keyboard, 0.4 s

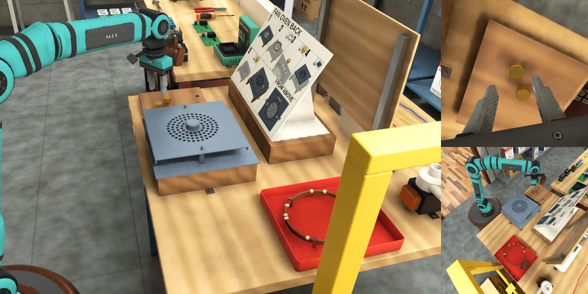R -194 695 1290, 1 100 1, -79 0 61, 44. Camera 1649, 2 59 81, 100 -3 0

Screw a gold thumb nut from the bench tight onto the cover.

> a1 f1
